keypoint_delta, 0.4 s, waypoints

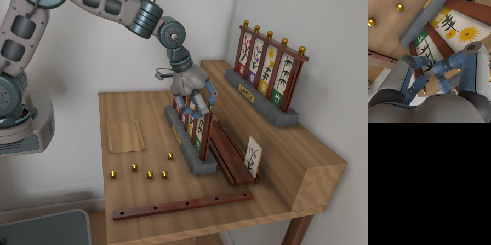R 87 402 764, 42 90 12, 86 -44 25, 22, tips 0 -14 159, 21 0 125, 0 27 161, -21 0 125. Base. Camera 595, 5 50 86, 100 -9 0

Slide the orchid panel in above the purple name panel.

R500500500505497502495503499t500505497i500500500m500499497r500500500 B500500500
